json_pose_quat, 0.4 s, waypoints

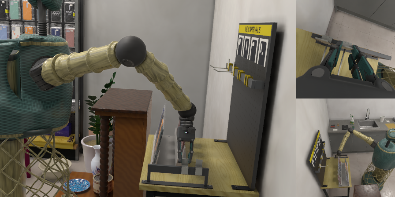R 672 -524 118, -16 -44 -88, -94 34 0, 29. Base. Camera 96 -1779 717, 28 93 -23, 96 -28 5
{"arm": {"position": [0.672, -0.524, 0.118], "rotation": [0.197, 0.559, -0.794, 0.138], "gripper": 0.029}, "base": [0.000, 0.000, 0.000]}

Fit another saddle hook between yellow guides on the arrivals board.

{"arm": {"position": [0.673, -0.524, 0.133], "rotation": [0.196, 0.559, -0.794, 0.139], "gripper": 0.020}}
